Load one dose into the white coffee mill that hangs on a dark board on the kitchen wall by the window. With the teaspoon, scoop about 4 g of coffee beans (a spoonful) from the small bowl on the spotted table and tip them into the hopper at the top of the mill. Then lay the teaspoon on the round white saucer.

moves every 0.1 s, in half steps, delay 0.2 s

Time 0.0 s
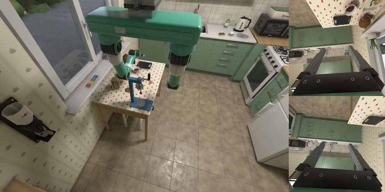C547 R587681537524554581404500529080e555661430 L491682566524554581404500529080e460661459

hold
B503499497
B512497488
B524493475
B537489462
B547486451
B556483442
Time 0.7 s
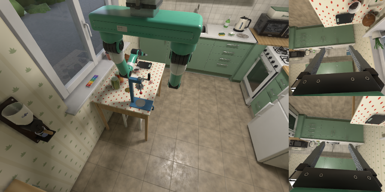C547 R592682538526554580405500531080e558661432 L498682569526554580405500531080e463661464

B562480435
B567478431
B568478429
B567479430
B563480433
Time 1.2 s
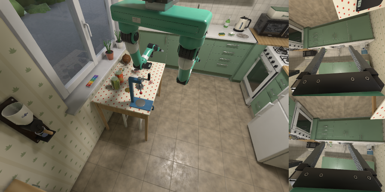C547 R636681540543554572414500552080e576661444 L551682592543554572414500552080e489661493

B558482440
B550484448
B540488459
B526491470
B512494483
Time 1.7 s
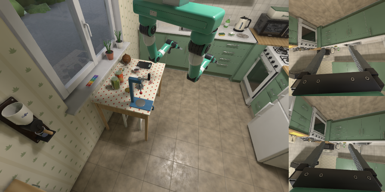C547 R676681534557554562427500568080e598661452 L604681602557554561427500568080e525661519

hold
hold
hold
hold
hold
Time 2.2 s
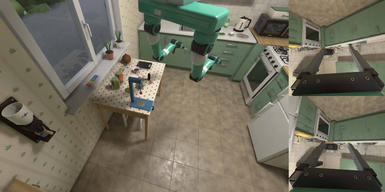C547 R683681530560554559430500571080e604661452 L614682602560554559430500571080e534661524

R500500500500500500460 L489504505500498500460
R500500500500500500460 L479510512499496502460
R500500500500500500460 L457520523499492502460
R500500500500500500460 L436528531497490505460
R500500500500500500466 L410538541495484506473
L387546549496482507500
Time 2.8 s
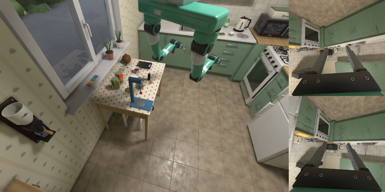C547 R684681530560554559430500571058e604661452 L611683603559555560429500570051e533661524

L362554554494476508500
L343562556494474508500
L329566549492470509500
L322568541490470509500
L317568530490468509500
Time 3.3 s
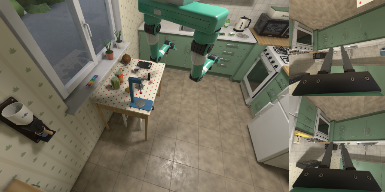C547 R684681530560554559430500571024e604661452 L591691612549559564421499562024e527663522

L314568518490468509500
L314568506490466507500
L312568492490466507500
L315566478489464505500
L315566466491464505500
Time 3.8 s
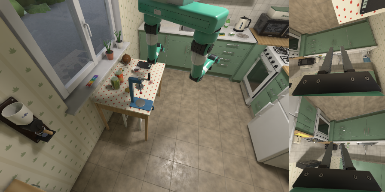C547 R684681530560554559430500571024e604661452 L561702617535564568412498547024e519664517

L320566452490462503500
L325564440490460501500
L339560432490462501500
L353556430490464501500
L377548434492468500500
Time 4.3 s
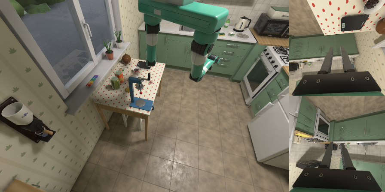C547 R684681530560554559430500571024e604661452 L526715613518569570404499527024e516665508

L399540440492472500500
L424530451494478500500
L446522464496484499500
L467514478498490501500
L484508488
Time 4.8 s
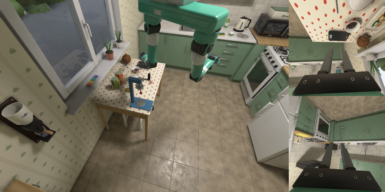C547 R684681530560554559430500571024e604661452 L500725600503574568400500505024e518665502

hold
hold
hold
hold
hold
